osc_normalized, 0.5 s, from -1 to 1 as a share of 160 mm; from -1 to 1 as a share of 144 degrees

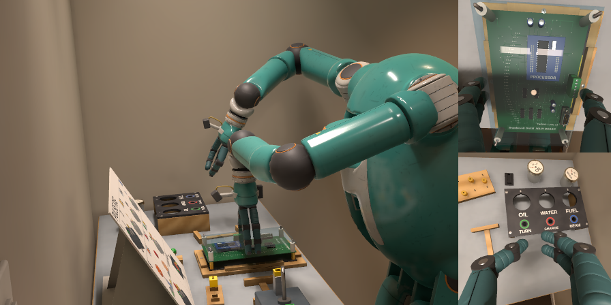R 421 -383 167, 45 -19 -87, -9 -98 17, 19, tips 0 -18 145, 12 18 147, -12 18 147. L 391 -41 55, 2 -1 -100, 0 -100 1, 126, tips 0 78 144, 12 -78 144, -12 -78 144. Base. Camera 673 1689 600, -14 -97 -18, -99 16 -7

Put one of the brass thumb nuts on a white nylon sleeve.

[0.552, 0.521, -0.215, 0.102, 0.028, -0.158, 0.68, 0.000, 0.000, 0.000, 0.000, 0.000, 0.000, 0.000, 0.000, 0.000, -0.003, 0.149, 0.318, 0.005, -0.010, 0.000, -1.00, 0.000, 0.046, -0.026, 0.000, -0.023, -0.013, 0.000, -0.028, -0.014, 0.000, 0.000, 0.000]
